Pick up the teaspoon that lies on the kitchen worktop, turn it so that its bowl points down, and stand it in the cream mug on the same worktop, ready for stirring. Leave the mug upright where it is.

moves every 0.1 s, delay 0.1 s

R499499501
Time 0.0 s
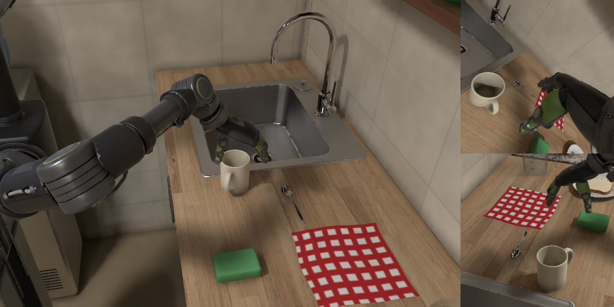C537 R509652454500600500598500520083t516498613i525600610m507602614r489602610l471598591e443607380

Ri499500500m500499500
Ri497500500m499483499r499492502l500498501
Ri495500500m499459487r498467499l501481506
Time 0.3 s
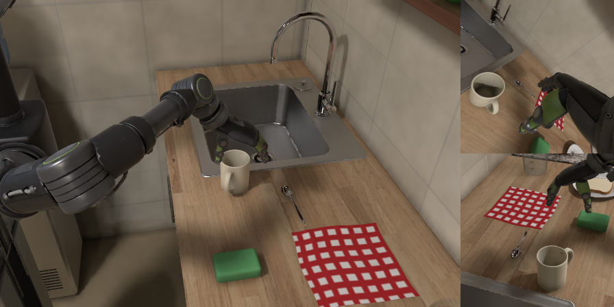C537 R509652454500600500598500520083t516498613i524600610m507601614r489601610l471597591e443607380

Ri494500499m500453466r499447479l502457498
Ri495500499m500470463r500457457l503451476
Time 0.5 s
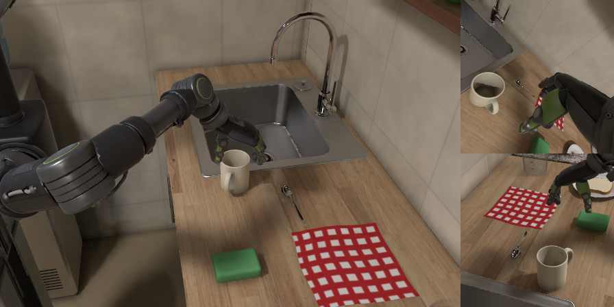C537 R509652454500600500598500520071t516498613i521600610m506571607r487578612l471585596e443607380

Rm501489472r501480457l503469463
Rm501497490l501491472
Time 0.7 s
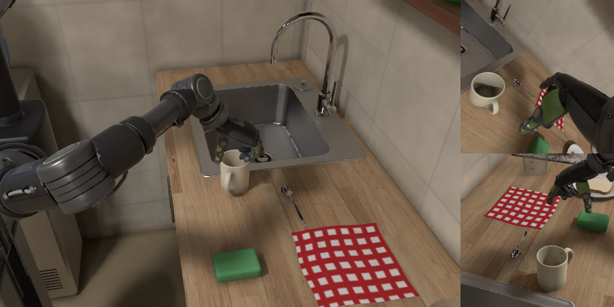C537 R509652454500600500598500520061t516498613i518600609m506551580r487545580l474547580e443607380

Rm500499495l500500489
Rm500500497r500501497l500500496
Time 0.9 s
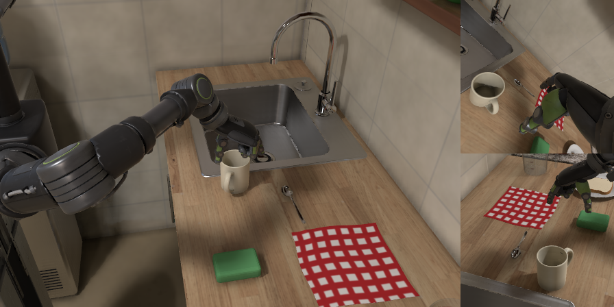C537 R509652454500600500598500520061t516498613i517600609m506550574r488546565l474544561e443607380

Rl500500497
Rr500500499
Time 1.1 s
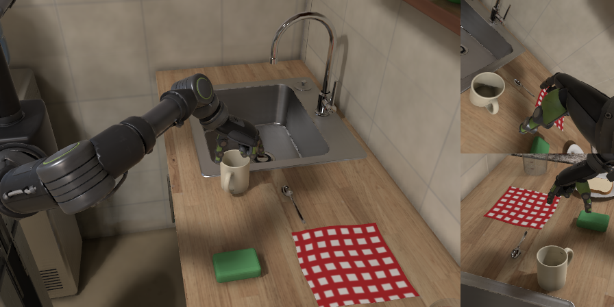C537 R509652454500600500598500520061t516498613i517600609m506550571r488547564l474544558e443607380

R502501501t500504500i499493500
R511505501t500509499i501485493
R522511501t500512494i502483488
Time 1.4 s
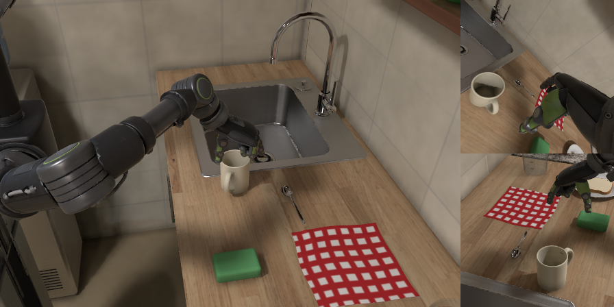C537 R509652454500600500598500520059t516499613i517598609m506550571r488546563l474544558e443607380

R534518502500501501500t501512489i502489489
R540523502t502512486i501491495
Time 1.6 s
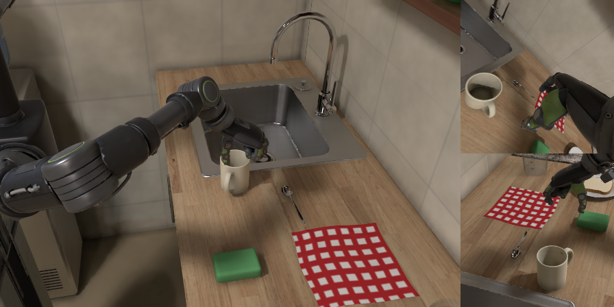C537 R515655454499600500598501520040t516509610i519582600m506550571r488546563l474544558e447609384

R543527502t502510489i501491499
R541529501500501500500t501510494
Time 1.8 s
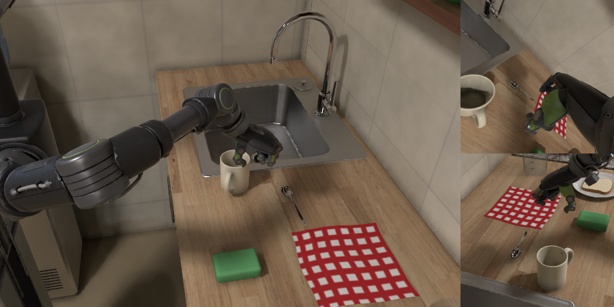C537 R521659454498600500598502519033t517515603i519579598m506550571r488546563l474544558e449610386

R538533501t500510498i500495500
R534536501499501500500t500509499i500499500
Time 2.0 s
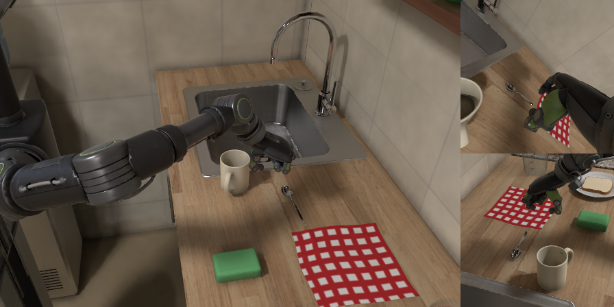C537 R530665454497600500598503519024t518521598i520573598m506550571r488546563l474544558e453614391

R530539501499501500500t501504498i501494498m500500499r500500499l500500499
R524541501t500498500i500498500m500499500r500500501l500499500
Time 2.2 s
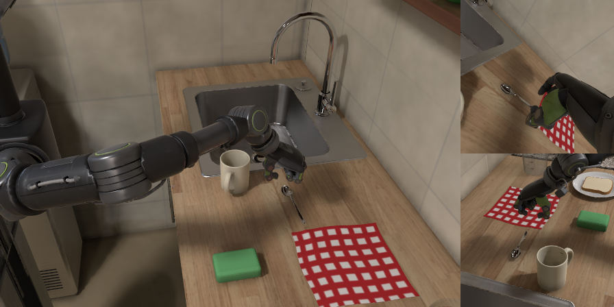C537 R537672455496600499598504518018t518527598i520572598m506550571r488546563l474544558e456619397

R517541501500501500500t500501500m500499500
R510536501t500502501m500500501r500500501l500500501
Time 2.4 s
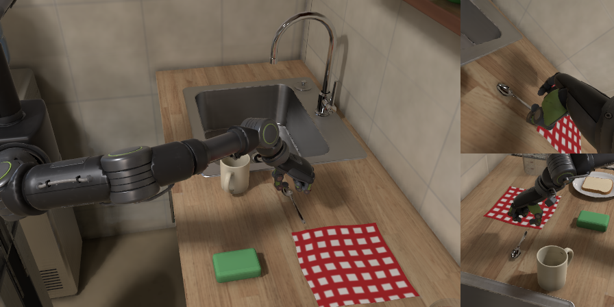C537 R543681455496600499598504517015t519528597i521569597m506550570r488546563l474544557e458624402

R505529501t500504500m500501500
R502519501t500506497i501494497m500500499r500500498l500500499
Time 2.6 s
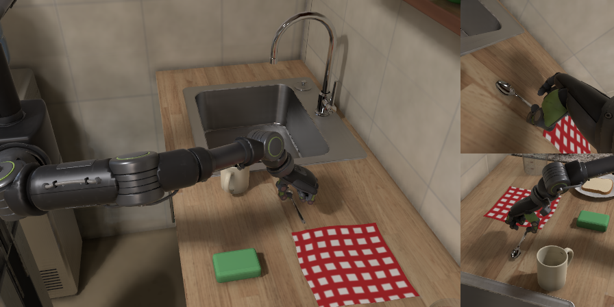C537 R546690455495600499598505517014t519530598i520570598m506550571r488546564l474544558e460631406

R500509500t500500499i500499500m500500499r500500499l501500500
Rt500500501i500501500m500500501
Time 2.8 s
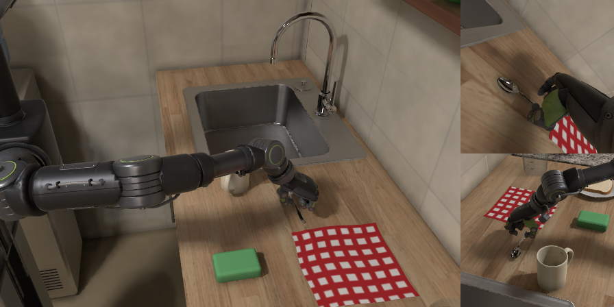C537 R546693455495600499598505517011t519532597i521568597m506550571r488546564l474544558e460632406

Rt500499501m500500501r500500501
hold
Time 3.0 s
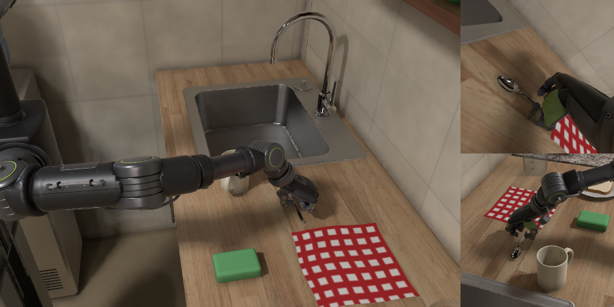C537 R546694455496600499598505517011t519532597i521568597m506550570r488546563l474544558e460632406

hold
Rl499500500
hold
R498498501
hold
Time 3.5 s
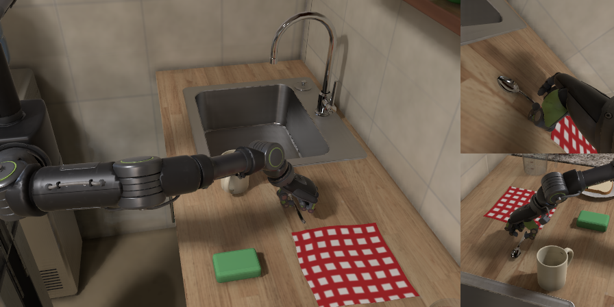C537 R546694455496600499598504517012t519532597i521569597m506550571r488546564l474544558e460632406

hold
R499499501
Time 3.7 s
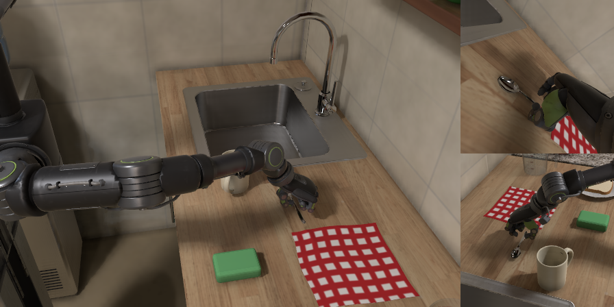C537 R546694455496600499598504517012t519532597i521569597m506550571r488546564l474544558e460632406

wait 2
R499501501
R500503500
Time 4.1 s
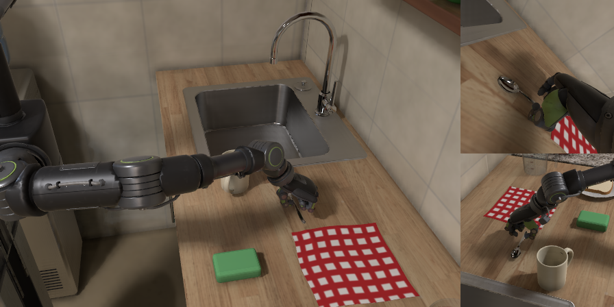C537 R546694455496600499598504517012t519532597i521569597m506550571r488546564l474544558e460632406

R500505500500499500500
R500505500
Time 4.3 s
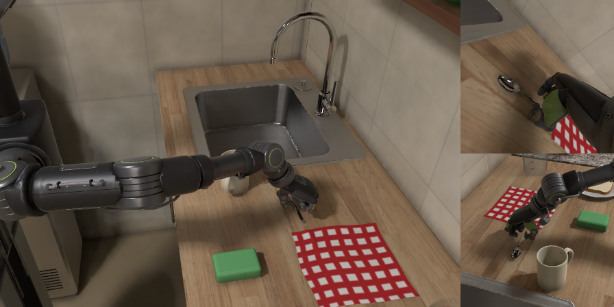C537 R546695455496600499598504517012t519532597i521569597m506550571r488546564l474544558e460632406

R499505501500499500500
R499505501
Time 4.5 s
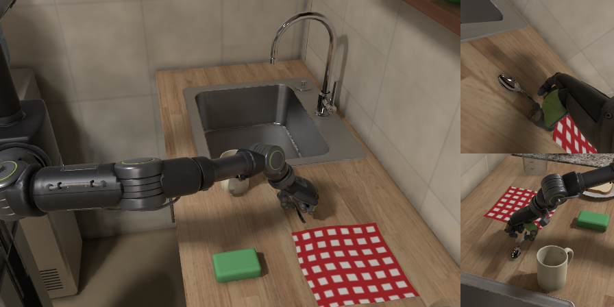C537 R546696455496600499598504518012t519532597i521569597m506550571r488546564l474544558e460633406

R499505501
R499505500
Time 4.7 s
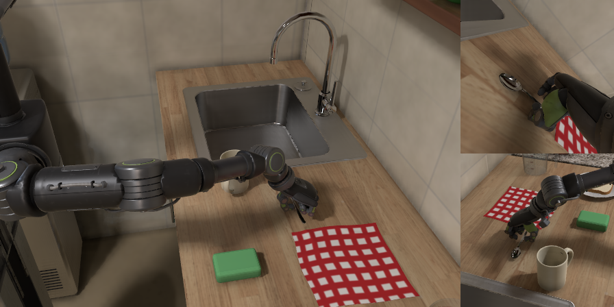C537 R546697455496600499598505518012t519532597i521569597m506550571r488546564l474544558e460634407

R499505500
R499505501
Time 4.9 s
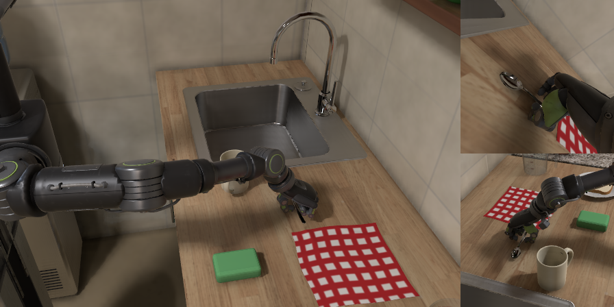C537 R546699455496600499598504518011t519532597i521569597m506550571r488546564l474544558e460634407

R499505501
R499499501i500501501
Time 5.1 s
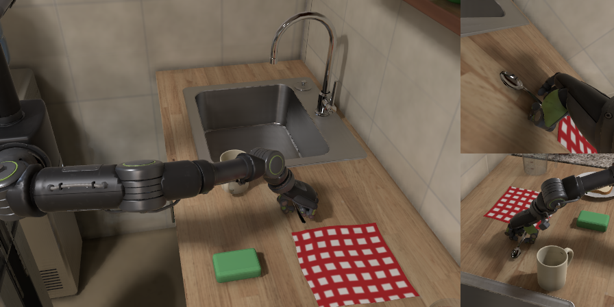C537 R547699455496600499598504518011t519532597i521569596m506550571r488546564l474544558e460635407

hold
hold
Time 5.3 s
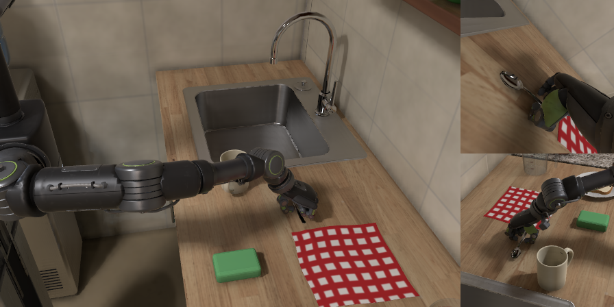C537 R547699455496600499598504518012t519532597i521569597m506550571r488546564l474544558e460635407

hold
Ri499501501
hold
Rt500502500i500498500
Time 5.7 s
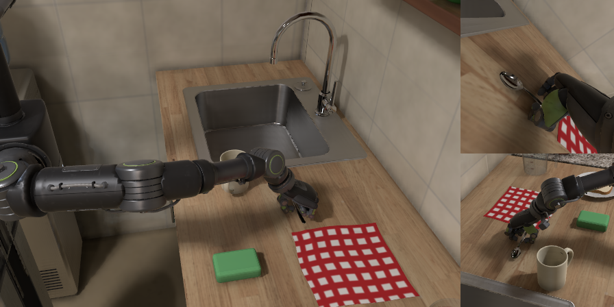C537 R547699455496600499598504518011t519532597i521569597m506550571r488546564l474544558e460635407

Rt500505501i501495500
hold
Rt500503500i501495499
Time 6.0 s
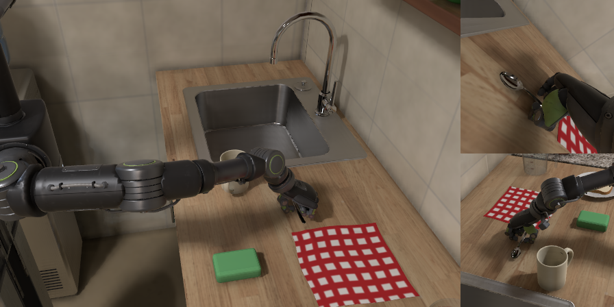C537 R547699455496600499598504518007t519535597i521566597m506550571r488546564l474544558e460635407

Ri501495499
Rt500501500i501495499
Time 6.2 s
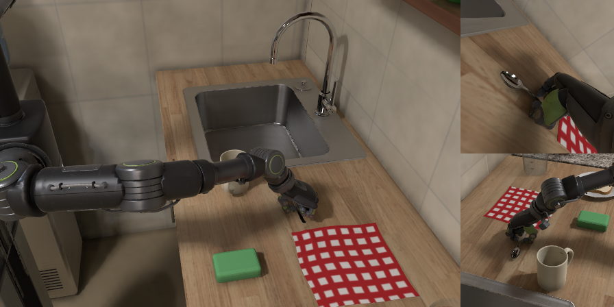C537 R547699455496600499598504518005t519536597i522564597m506550571r488546564l474544558e460635407

Ri500496499
Rt499502500i500496499
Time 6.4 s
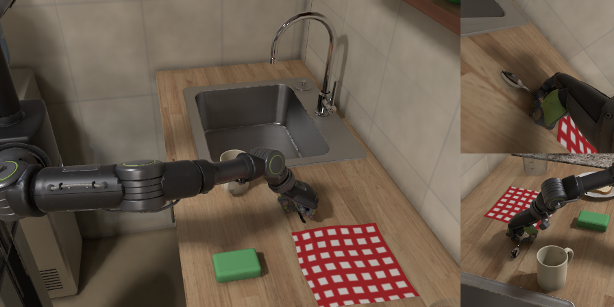C537 R547699455496600499598504518002t519537597i522560596m506550571r488546564l474544558e460635407

Rt499503500i500496499
Rt500504500i500499500
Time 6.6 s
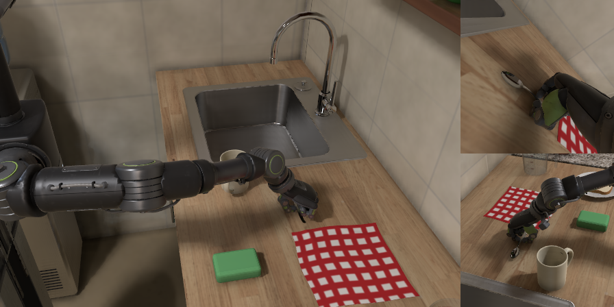C537 R547699455496600499598504518000t518538597i522558596m506550571r488546564l474544558e460635407

R499500500t501502499i501498499m500500499r500500499
Rt501505497i501496497m500500497r500500498l501500498
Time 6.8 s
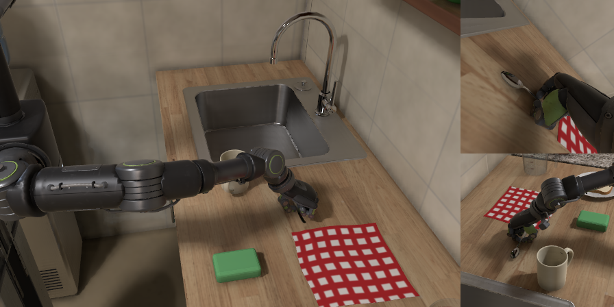C537 R547699455496600499598504518000t518539597i522558596m506550571r488546564l474544558e460635407

Rt501507495i501493496
R499500501t501507496m500500497r500500498l501500498
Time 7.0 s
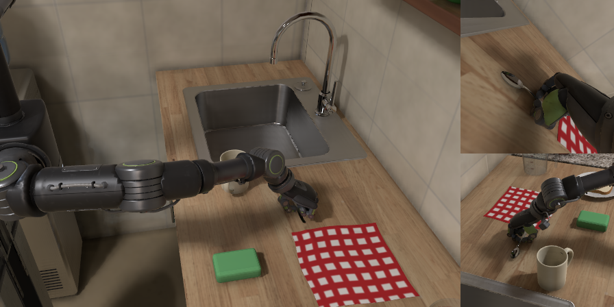C537 R547699455496600499598504518000t519539596i523558595m506550569r488546562l474544557e460635407

Rt501508496m500500497r500500498l501500498
Rr500500498
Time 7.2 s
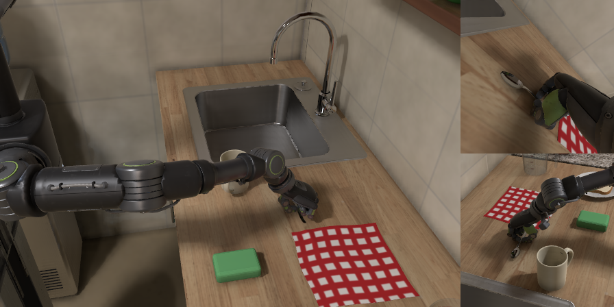C537 R547699455496600499598504518000t518539596i522557595m506550568r488546562l475544556e460635407

Rm500500497r500500498l500500498
Rr500500498l500500498
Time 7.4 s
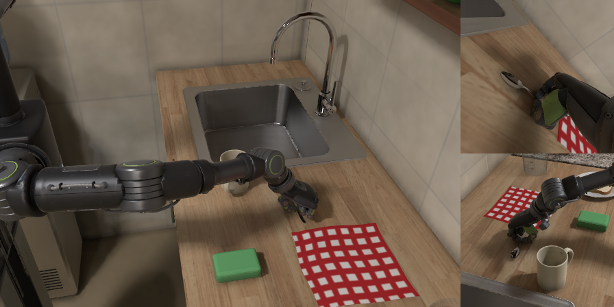C537 R547699455496600499598504518000t518539596i522557595m506550566r488546560l475544555e460635407

R499498501
R499494501m500500498r500500498l500500498
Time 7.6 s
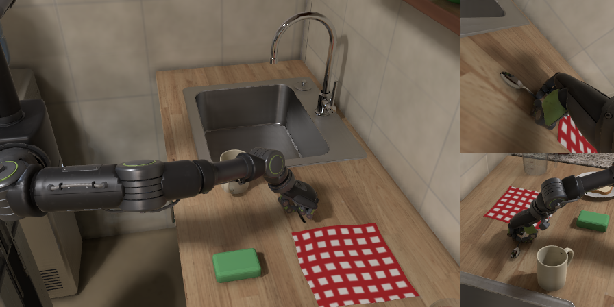C537 R547699455496600499598504518000t518539596i522557595m506550565r488546559l475544554e460635407

R499489501
R498484500
